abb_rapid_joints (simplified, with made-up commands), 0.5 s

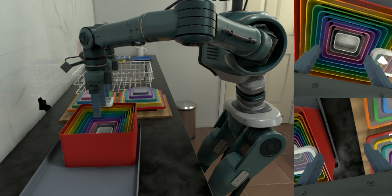R joints 99 -8 -98 52 -77 89 60, 522 78 145, 0 -1 -100, -3 -100 1, 79. L joints 111 42 -115 85 -74 82 37, 525 256 145, 0 2 -100, -2 -100 -2, 86. Torso joints 395. Base. Camera 393 949 415, -2 -94 -33, -100 3 -3
T_ROB_R: MoveAbsJ [99.2,-8.2,-98.0,51.6,-77.4,89.3,60.4], v10, fine, tool0;
T_ROB_R: g_MoveTo 78.7;
T_ROB_L: MoveAbsJ [111.3,41.8,-114.9,84.8,-74.0,82.2,37.3], v10, fine, tool0;
T_ROB_L: g_MoveTo 86.4;
Set_torso [395.1];
Set_base [0.0,0.0,0.0];

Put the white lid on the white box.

T_ROB_R: MoveAbsJ [99.2,-8.1,-97.7,51.7,-77.1,88.7,60.6], v150, fine, tool0;
T_ROB_R: g_MoveTo 79.8;
T_ROB_L: MoveAbsJ [111.3,41.7,-114.6,85.0,-73.5,81.9,37.2], v150, fine, tool0;
T_ROB_L: g_MoveTo 87.5;
Set_base [0.0,67.6,0.1];
